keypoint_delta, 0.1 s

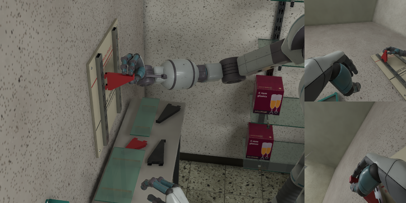R -87 798 1350, -18 -4 -98, -24 -97 9, 19, tips 21 36 153, 28 72 155, 5 79 154. L -9 954 902, -75 25 61, 19 97 -16, 31, tips 22 -32 153, 30 -83 155, 6 -84 154. Base. Camera 1256, 0 56 83, 100 0 0

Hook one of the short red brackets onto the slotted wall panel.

R493502501497483501503512499t502528490i500481493m501491497 L500500500501505499499496501t500500500i500500500m500500500 B500500500
